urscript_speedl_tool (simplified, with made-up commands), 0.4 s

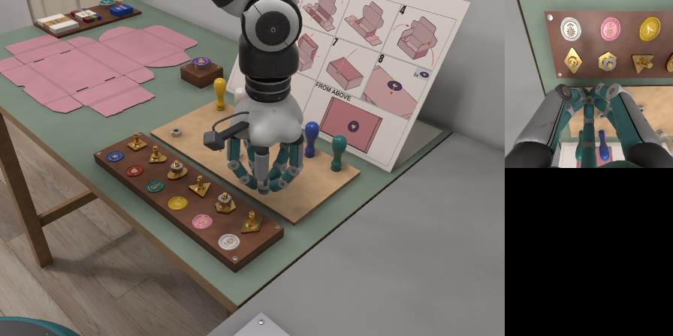R 23 466 580, 0 100 0, 15 0 99, 15, tips 0 -14 146, 15 -5 146, 10 13 147, -9 13 147, -15 -5 147. Camera 527, 1 61 79, 100 -1 0

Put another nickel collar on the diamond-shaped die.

speedl(in_tool([0.023, -0.128, -0.026, 0.00, 0.00, 0.00]), a=5)
rq_move(255)
set_thumb([0.000, 0.000, 0.000])
set_index([0.000, 0.000, 0.000])
set_middle([0.000, 0.000, 0.000])
set_ring([0.000, 0.000, 0.000])
set_little([0.000, 0.000, 0.000])
